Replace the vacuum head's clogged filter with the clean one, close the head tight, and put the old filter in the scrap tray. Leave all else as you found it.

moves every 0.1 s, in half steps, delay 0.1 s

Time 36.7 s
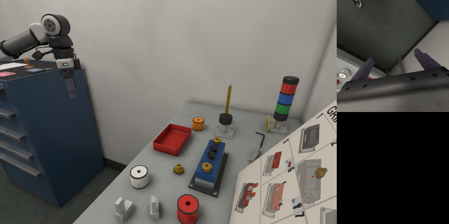C526 R407557413500600500459500591110e323531408

hold
R500494500
R500480500e500482500
R500464500e500464500
R500454500e500454500
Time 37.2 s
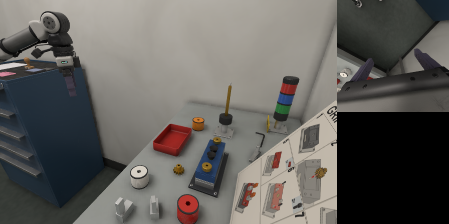C526 R407552413500600500459500591110e323527408

R500454500e500456500
R500462500e500460500
R500476500e498472500
hold
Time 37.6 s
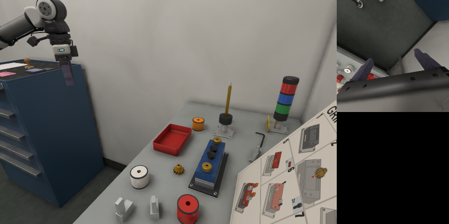C526 R407544413500600500459500591110e323519408

hold
hold
hold
R500498500
B506504495
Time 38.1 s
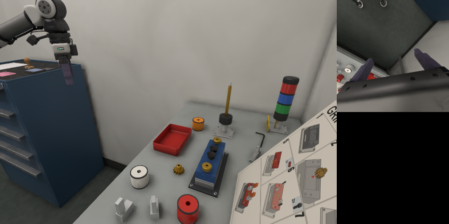C526 R407544413500600500459500591110e323519408

B516510486
B528517476
B539524468
B548528461
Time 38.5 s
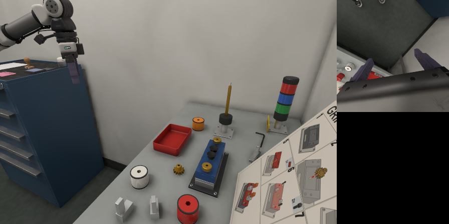C526 R418544415500600500464500593110e337519417

B552531457
B553531456
B550529457
B545526462
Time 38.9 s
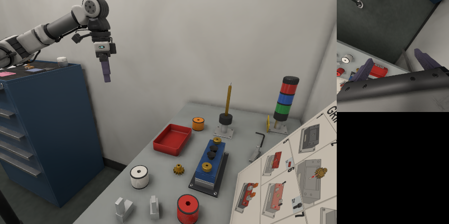C526 R443544420500600500474500597110e360519428

B536522469
B525515479
B513508489
hold
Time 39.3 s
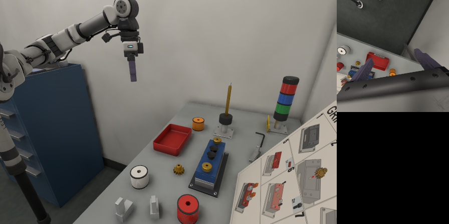C526 R466544421500600500484500599110e383519437

hold
hold
hold
hold
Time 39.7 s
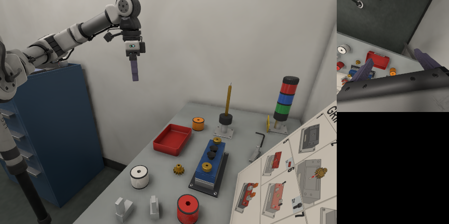C526 R466544421500600500484500599110e384519438

hold
R502500498500500500460
R512504490500502500460e504482499
R526510481500504500460e513460496
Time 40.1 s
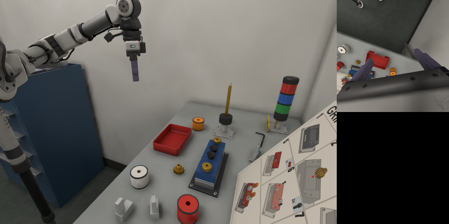C526 R467544420500600500484500599110e384519438

R550516465500506500500e534444495
R569522451500508500460e562460496
R581526443500510500460e580484498
R584530439500512500470
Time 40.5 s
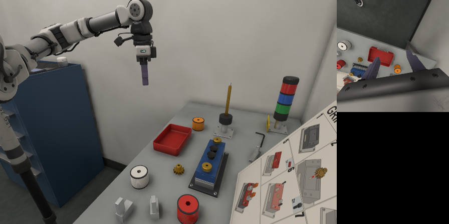C526 R478548412499600500489500599070e392510437

R584530439500510500500
R584528437500510498500
R586528438500512498500
R586528440500512498500
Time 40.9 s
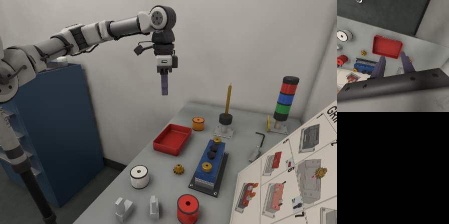C526 R499555397499600501499499600040e418510434

R584530439498510500500
R584530439500510500500
R584530439500510498500
R584528439500510498500
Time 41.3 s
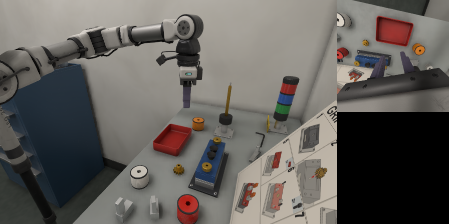C526 R515560386499600500505500600040e433512428

R583528441500512498500
R581530443500510498500
R567534452500508500500
R550536463500506500500
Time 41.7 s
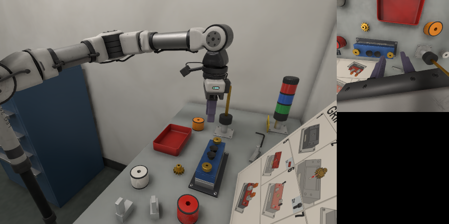C526 R534568372499600500513500599040e454516414

R528532481500504498500
R509524494
R502514500
hold
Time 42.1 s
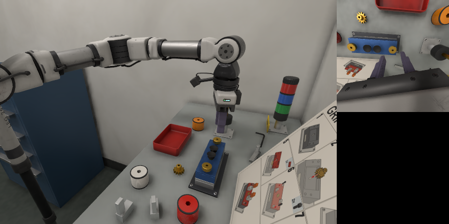C526 R537573370500600500515500599040e457519411

R500500500
hold
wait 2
R500510500500500500497
R498522500500500500497
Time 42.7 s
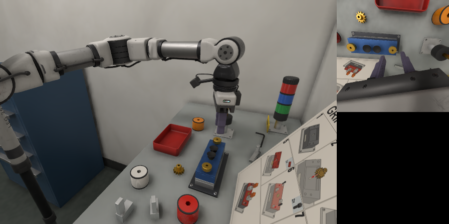C526 R538573370500600500515500599040e457519411

R498536500
R498544500500502500500
R498542500
R498534502
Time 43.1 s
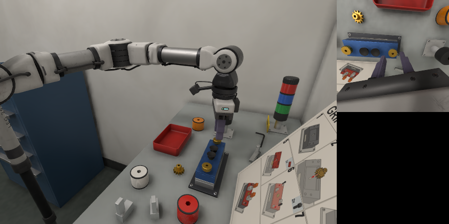C526 R537580370500600500515500599037e457522411

R498522500
R500514500
R500506500
R500502500
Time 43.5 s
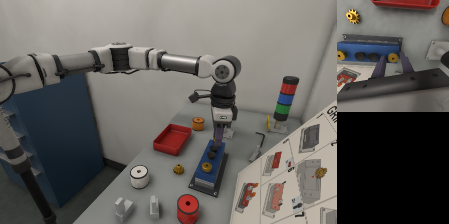C526 R537585370500600500516500599037e457525411

R500500500500500500463
hold
hold
hold
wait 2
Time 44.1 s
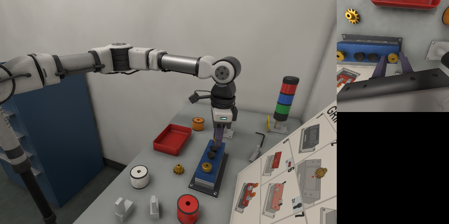C526 R537585370500600500516500599025e457525411

R500500500500492500500
R500500500500454500500
R500500500500412500500
R500500500500390500500
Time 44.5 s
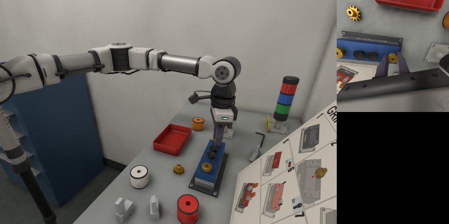C526 R537585370500600500502500600024e457525411

R500500500500386500500
R500500500500388500500
R500500500500388500500
R500500500500386500500
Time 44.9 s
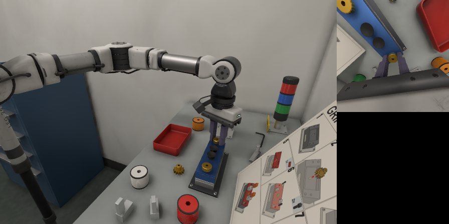C526 R537585370500600500421500562024e457524411

R500500500502386500500
R500500500502388500500
R500500500502388500500
R500500500500386500500
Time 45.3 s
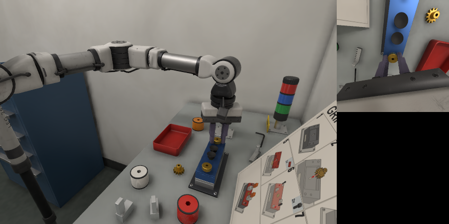C526 R537585370500600500401500483024e457523411

R500500500502386500500e500504500
R500500500502388500500
R500500500500388498500
R500500500500386498500
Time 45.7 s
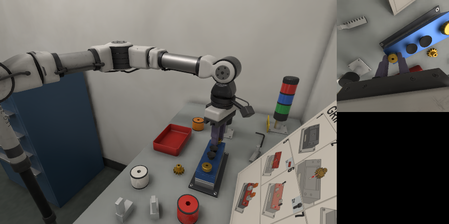C526 R537585370500600500438499421024e457523411

R500500500502386500500
R500500500502388500500
R500500500502388500500
R500500500502386500500
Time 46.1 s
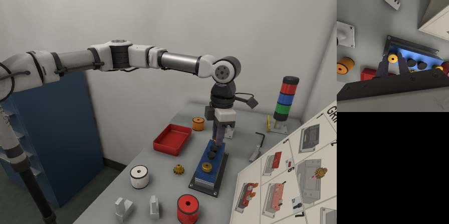C526 R537585370500600499517499401024e457523411

R500500500502386500500
R500500500502388500500
R500500500502388500500
R500500500502386500500
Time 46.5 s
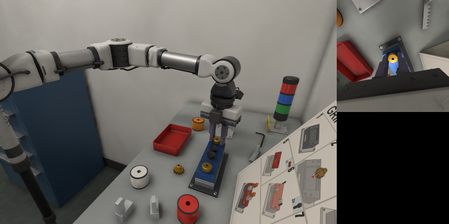C526 R537585370500600499585499447024e457521411

R500500500502386500500
R500500500502388500500
R500500500502396500500
R500500500500432500500
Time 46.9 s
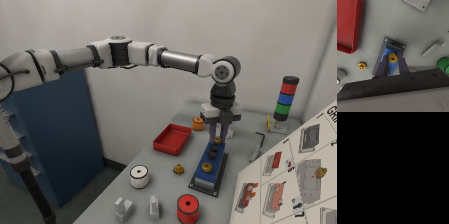C526 R537585370500600500593500537024e457519411

hold
hold
R500500500500500500500
R500500500500500500515
R500500500500500500509
